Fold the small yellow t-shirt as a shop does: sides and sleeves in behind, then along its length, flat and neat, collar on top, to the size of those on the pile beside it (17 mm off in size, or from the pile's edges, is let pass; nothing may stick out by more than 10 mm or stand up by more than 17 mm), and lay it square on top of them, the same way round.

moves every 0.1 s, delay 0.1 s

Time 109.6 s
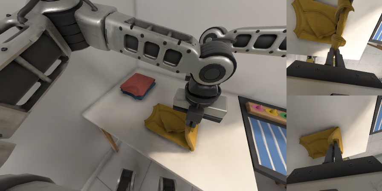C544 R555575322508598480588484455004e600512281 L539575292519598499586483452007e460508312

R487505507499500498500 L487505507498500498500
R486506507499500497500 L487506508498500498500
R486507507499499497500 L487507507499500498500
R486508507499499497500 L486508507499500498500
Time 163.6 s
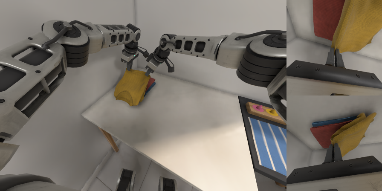C544 R505579374462587531452510413004e564521297 L476579390481596522452510413005e452519315

R498500491 L498500490 B511500500
R498500488 L498500488 B513500500
R498500486 L498500487 B514500500
R498500486 L498500486 B514500500
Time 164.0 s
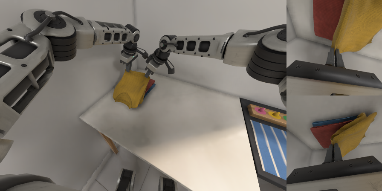C544 R504579370462587531452510413004e568518296 L476579385481596522452510413005e446515315

R498500485e507487496 L497500485 B514500500
R498500486e507489496 L497500486 B515500500
R497500486e506492497 L498500486 B514500500
R498500488e505493497 L498500488 B513500500
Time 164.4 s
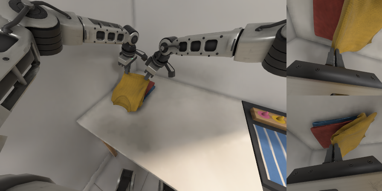C544 R503579363462587530452510413004e571514295 L475579379481596522452510413005e439511313

R499500489 L498500489 B511500500
R499500491 L498500492 B509500500
R499500494 L499500495 B506500500
R499499497 L499499497 B503500500
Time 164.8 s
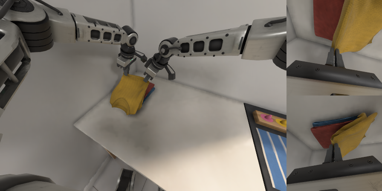C544 R503579360462587530452510413004e573511294 L474579375481596522452510413005e436509312

hold
L500500499
hold
hold
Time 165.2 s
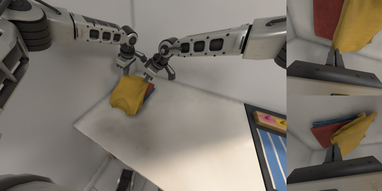C544 R503578359462587530452510413004e573511294 L474579375481596522452510413005e436509312

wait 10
R501502501 L501502501
R502504503 L502504503500499500500
R503505505 L503505505
R503506505 L503506506
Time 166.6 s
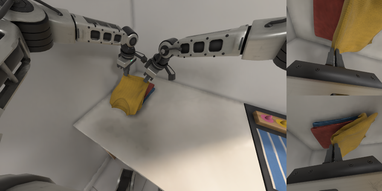C544 R503580360462587530452510413004e573512294 L475580376480596521453510413005e438510313

R503506505 L503506506
R503507506 L503507506
R504507507 L504507507
R504508507 L504508507
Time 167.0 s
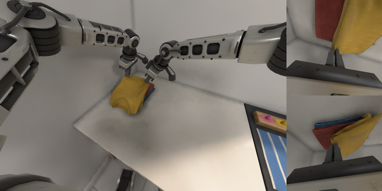C544 R504582363462587530452510413004e572515295 L476583378480596521453510412005e441513314

R504508507 L504508507
R504508507 L504508508501501500500
R505508508 L505508508
R505508508 L505509508
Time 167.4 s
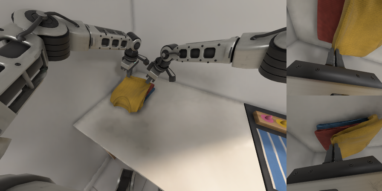C544 R506586366462587530452510413004e572519296 L478586381481596522452510413005e445517315

R505509508 L504509508
R505509508501500500500 L504509508
R505509508 L505508508
R505508508501500499500 L505508508501500499500
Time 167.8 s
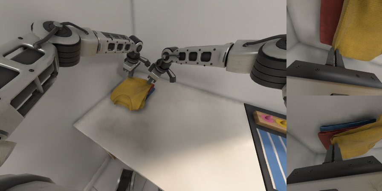C544 R508590369462587531452510413004e571523297 L479590385481596522452510413005e450522316

R504507508501500499500 L504508508
R504507508502500499500 L504507508502500499500
R504506508 L504506508
R505506507502500499500 L504505508502500499500
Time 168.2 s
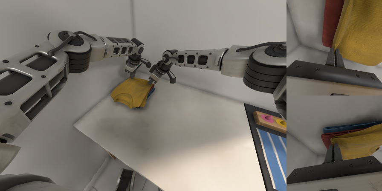C544 R510593373463587532453512413004e569526297 L481593388482595523452512413005e454526316

R504505507503500498500 L504505508503500499500
R504505507503500498500 L504504507504500499500
R503505507503500498500 L503504506503500498500
R503505506 L503505506502500498500
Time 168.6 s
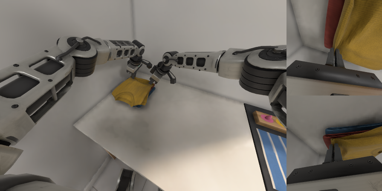C544 R512594376465587535453516413004e568528298 L483595391483595527452516414005e456528316

R502504503501500499500
L501502502501500500500
hold
hold
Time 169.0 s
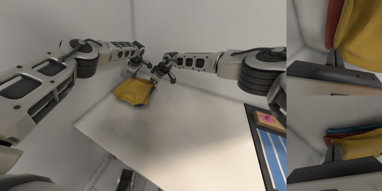C544 R512595377465586537453518414004e568528298 L484595393484594529452518414005e456529316

hold
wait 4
R500500498 L499499498
R499497496 L498496496
R499494495 L498493495
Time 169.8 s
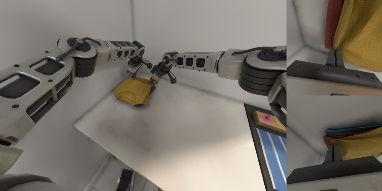C544 R512594376465586537453518414004e569527297 L483594391484594529452518414005e454527316

R499492495 L498491495
R499490494 L498490495e494486500
R498489493 L498490494
R498488493 L498488493
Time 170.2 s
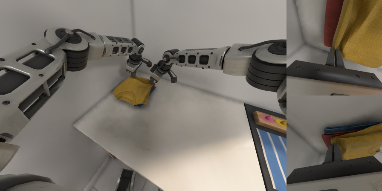C544 R511590373466586537453518414004e570523297 L483590389484594529452518414005e451522316

R498488493 L498488493
R499487493 L499487493
R499487492 L499487492
R499486492 L499486491500499500500
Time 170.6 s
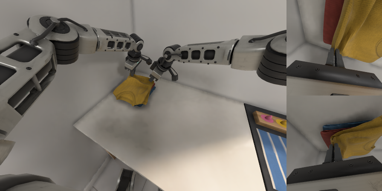C544 R511585370466586537453518414004e573518295 L482585386484594529452518414005e447517315

R499486491500499499500 L498486491500499499500
R499485491 L499485491500499499500
R500484491500499499500 L499485490
R500484491 L500484490500499499500
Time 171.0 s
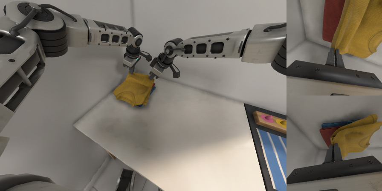C544 R511578366466587536454518413004e575512294 L482578382485595529454519413005e442511314

R500484492500499499500 L500484490
R501484492500498499500 L500484491499499499500
R502484492500498499500 L501484491500498499500
R503484494e503486494 L502484492500498499500e497487495
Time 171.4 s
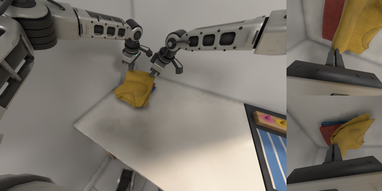C544 R511571363466587536456519412004e577508291 L482572378486595528456520413005e439507312

R504484495500499499500e503487494 L502484493500498499500
R505483496501498498500 L504484493500498499500
R506483496501497498500 L505484494500498499500
R506483496501497498500 L505483494501498498500
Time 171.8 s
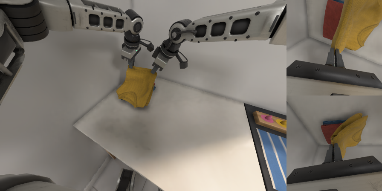C544 R513564361467588536459521411004e579503289 L483565375486595528458520411005e439502310

R507484496501497499500 L506484493501497498500
R508484496501497498500 L506484493501497498500
R508485496501497498500 L507484493501497498500
R508485497502496498500 L507485493502496498500
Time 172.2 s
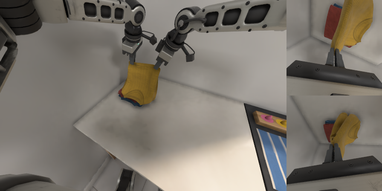C544 R516557359468588536463523410004e582500287 L486558372488595529463523410005e438499309

R509485498502496498500 L506485493502496498500
R508485498501496498500 L506485493501496499500e503489494
R507486498501496498500 L506486494501496498500
R507486498502497498500 L506487494502496498500
